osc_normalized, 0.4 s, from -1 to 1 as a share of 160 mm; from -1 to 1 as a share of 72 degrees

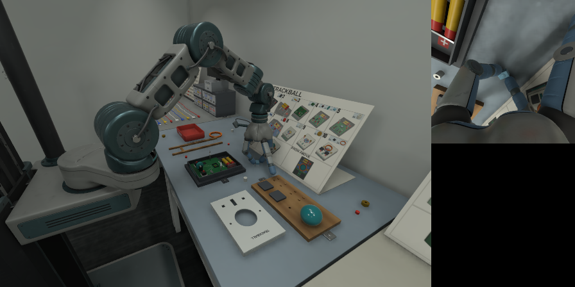R 612 -39 818, -1 -7 -100, 98 -21 0, 15, tips 0 -16 157, 124 0 138, 0 18 157, -124 0 138. Base. Camera 185 -572 1224, 37 81 -45, 90 -43 -2

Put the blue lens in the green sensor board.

[0.000, 0.000, 0.000, 0.000, 0.000, 0.000, 1.00, 0.000, 0.011, -0.006, -0.011, 0.000, 0.011, 0.000, -0.020, -0.012, 0.010, 0.000, 0.011, 0.000, 0.000, 0.000]
